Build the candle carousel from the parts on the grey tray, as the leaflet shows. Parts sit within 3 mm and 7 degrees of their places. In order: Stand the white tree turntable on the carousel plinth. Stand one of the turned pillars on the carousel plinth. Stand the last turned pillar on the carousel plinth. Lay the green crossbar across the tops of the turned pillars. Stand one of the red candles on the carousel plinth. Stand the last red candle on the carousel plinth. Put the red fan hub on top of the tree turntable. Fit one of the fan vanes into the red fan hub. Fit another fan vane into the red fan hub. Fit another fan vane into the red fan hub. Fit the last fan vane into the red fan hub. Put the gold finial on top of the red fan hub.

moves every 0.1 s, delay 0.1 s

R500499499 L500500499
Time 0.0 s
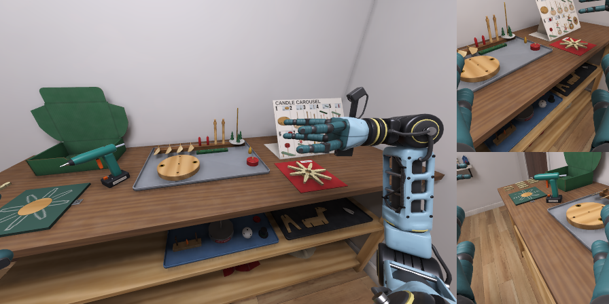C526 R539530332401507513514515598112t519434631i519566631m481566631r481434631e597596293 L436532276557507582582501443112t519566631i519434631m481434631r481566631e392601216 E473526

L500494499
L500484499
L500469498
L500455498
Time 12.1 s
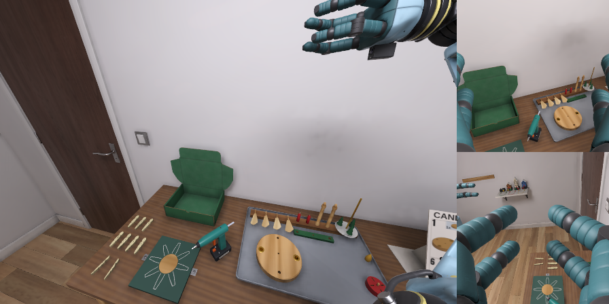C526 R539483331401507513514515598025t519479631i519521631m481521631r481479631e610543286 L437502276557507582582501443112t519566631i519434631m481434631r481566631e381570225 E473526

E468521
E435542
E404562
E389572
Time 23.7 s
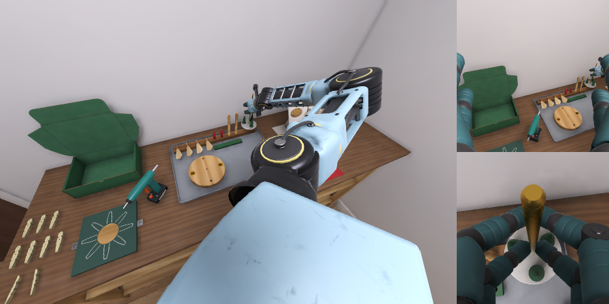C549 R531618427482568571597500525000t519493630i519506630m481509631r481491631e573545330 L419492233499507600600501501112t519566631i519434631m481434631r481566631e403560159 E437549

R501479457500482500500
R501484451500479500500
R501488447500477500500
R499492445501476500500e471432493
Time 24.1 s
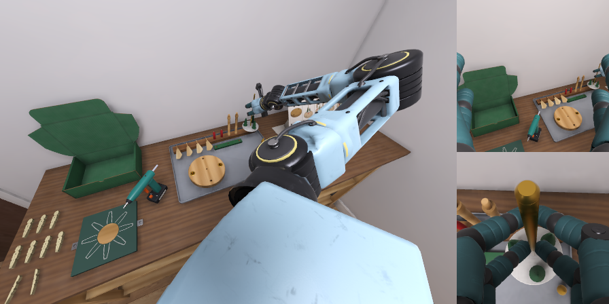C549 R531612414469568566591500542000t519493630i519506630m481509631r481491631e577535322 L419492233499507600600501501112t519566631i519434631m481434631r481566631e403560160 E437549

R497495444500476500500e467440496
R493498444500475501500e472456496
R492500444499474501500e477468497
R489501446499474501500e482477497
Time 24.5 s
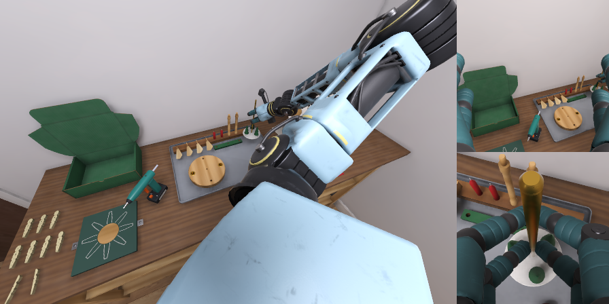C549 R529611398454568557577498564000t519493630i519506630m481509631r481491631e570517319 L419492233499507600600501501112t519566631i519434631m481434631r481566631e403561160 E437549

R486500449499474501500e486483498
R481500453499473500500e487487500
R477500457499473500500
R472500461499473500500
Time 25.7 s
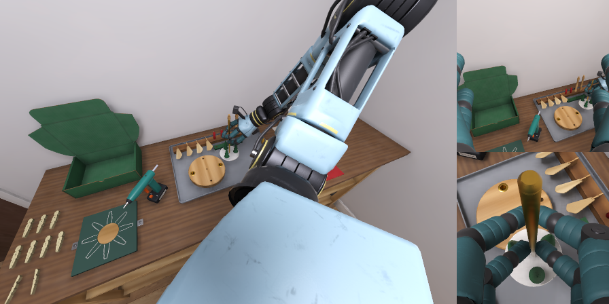C549 R498611364427568502503500600000t519493630i519506630m481509631r481491631e556509325 L419492233499507600600501501112t519566631i519434631m481434631r481566631e403560160 E437549

R451508484500478500500
R456512487500480501500e473515527
R461516488500483501500e469515526
R469518491500486501500e470515523
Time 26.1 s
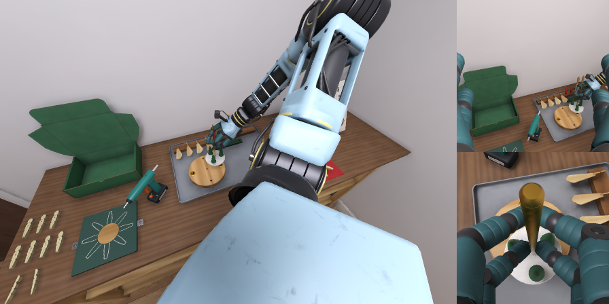C549 R483614359429568485479500598000t519493630i519506630m481509631r481491631e549512333 L419492233499507600600501501112t519566631i519434631m481434631r481566631e403560160 E437549

R477519492500490501500e477516519
R485517494500493501500e484514514
R491513496e489511510
R496509498501498500500e491507507
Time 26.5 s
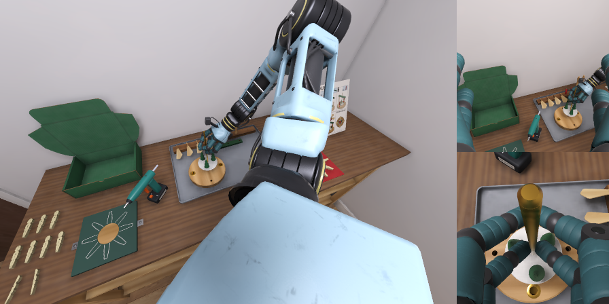C549 R475620356430568476468500595000t519493630i519506630m481509631r481491631e541517339 L419492233499507600600501501112t519566631i519434631m481434631r481566631e404560159 E437549

R498506498e492503504
hold
hold
hold
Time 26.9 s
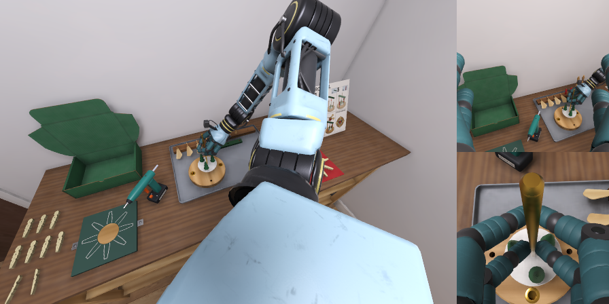C549 R474623356431568476467500594000t519493630i519506630m481509631r481491631e538519341 L419492233499507600600501501112t519566631i519434631m481434631r481566631e403560159 E437549

R501499499
hold
hold
hold
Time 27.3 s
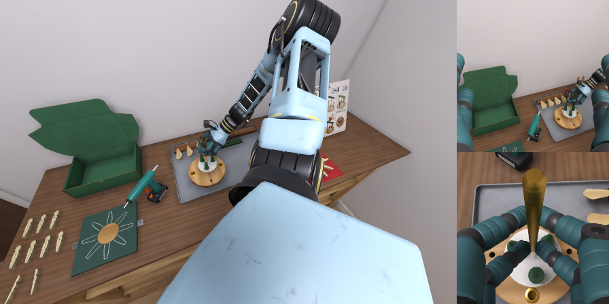C549 R474623356431568476467500594000t519493630i519506630m481509631r481491631e538519341 L419492233499507600600501501112t519566631i519434631m481434631r481566631e403560159 E437549

hold
hold
hold
hold
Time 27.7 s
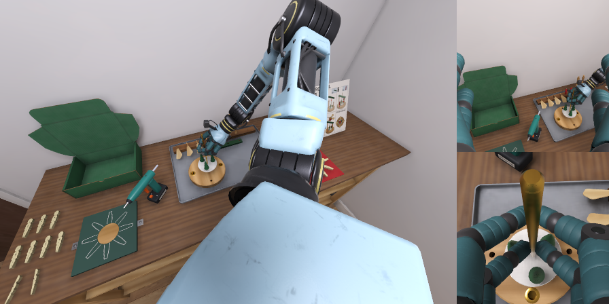C549 R474623356431568476467500594000t519493630i519506630m481509631r481491631e538519341 L419492233499507600600501501112t519566631i519434631m481434631r481566631e403560159 E437549

hold
hold
hold
hold
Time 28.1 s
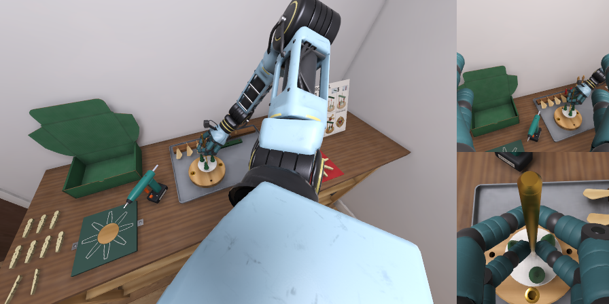C549 R474623356431568476467500594000t519493630i519506630m481509631r481491631e538519341 L419492233499507600600501501112t519566631i519434631m481434631r481566631e403560159 E437549

hold
hold
hold
hold
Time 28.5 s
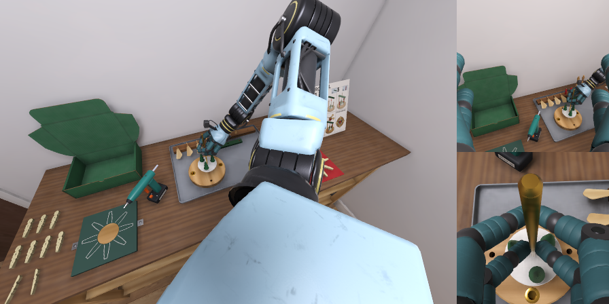C549 R474623356431568476467500594000t519493630i519506630m481509631r481491631e538519341 L419492233499507600600501501112t519566631i519434631m481434631r481566631e403560159 E437549

hold
hold
hold
hold
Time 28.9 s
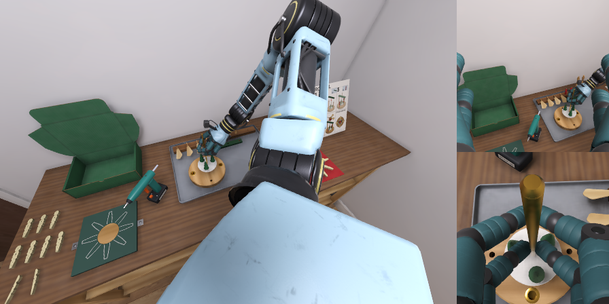C549 R474623356431568476467500594000t519493630i519506630m481509631r481491631e538519341 L419492233499507600600501501112t519566631i519434631m481434631r481566631e403560159 E437549

hold
hold
hold
hold
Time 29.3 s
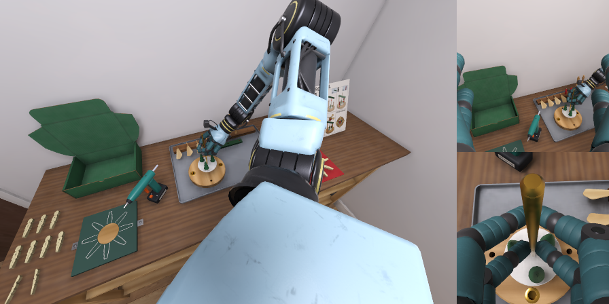C549 R474623356431568476467500594000t519493630i519506630m481509631r481491631e538519341 L419492233499507600600501501112t519566631i519434631m481434631r481566631e403560159 E437549

hold
hold
hold
hold
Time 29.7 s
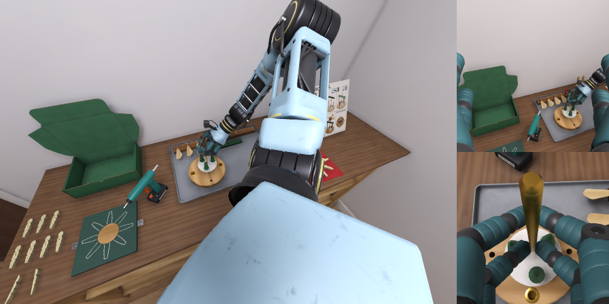C549 R474623356431568476467500594000t519493630i519506630m481509631r481491631e538519341 L419492233499507600600501501112t519566631i519434631m481434631r481566631e403560159 E437549

hold
hold
hold
hold
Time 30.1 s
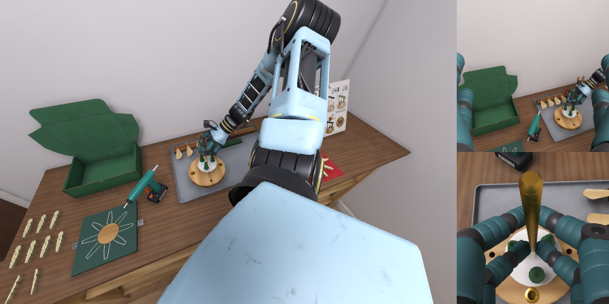C549 R474623356431568476467500594000t519493630i519506630m481509631r481491631e538519341 L419492233499507600600501501112t519566631i519434631m481434631r481566631e403560159 E437549

hold
hold
hold
hold
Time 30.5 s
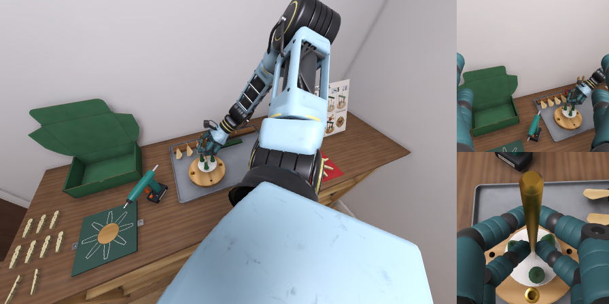C549 R474623356431568476467500594000t519493630i519506630m481509631r481491631e538519341 L419492233499507600600501501112t519566631i519434631m481434631r481566631e403560159 E437549

R500500498
R500501497
R498503496
R498503495
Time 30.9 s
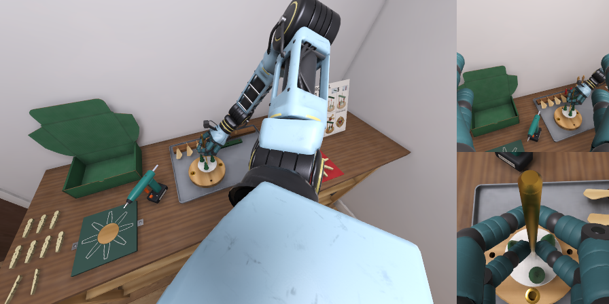C549 R474623356431568476467500594000t519493630i519506630m481509631r481491631e538519341 L419492233499507600600501501112t519566631i519434631m481434631r481566631e403560159 E437549

R497503495
R498503496
R499503497
R500503498
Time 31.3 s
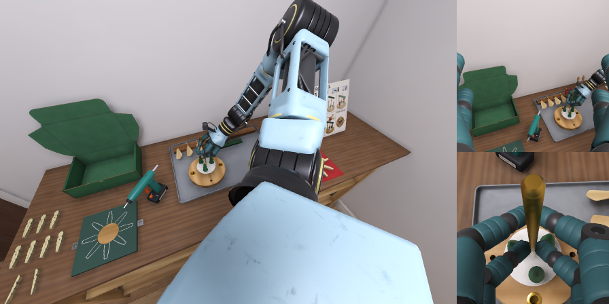C549 R473624355431568476467500594000t519493630i519506630m481509631r481491631e538520342 L419492233499507600600501501112t519566631i519434631m481434631r481566631e403560159 E437549

R501503499
R501503499
hold
R501501499
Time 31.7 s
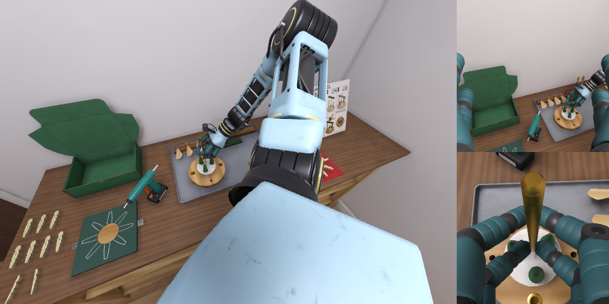C549 R473625355431568476467500594000t519493630i519506630m481509631r481491631e538521342 L419492233499507600600501501112t519566631i519434631m481434631r481566631e403560159 E437549

hold
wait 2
R500502499
R500504499
R500506499
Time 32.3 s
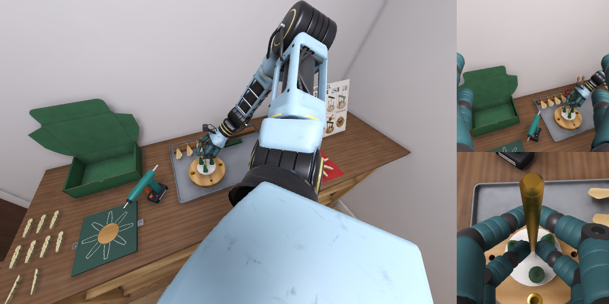C549 R473626355431568476467500594000t519493630i519506630m481509631r481491631e538521343 L419492233499507600600501501112t519566631i519434631m481434631r481566631e403560160 E437549

R501506499
hold
hold
hold
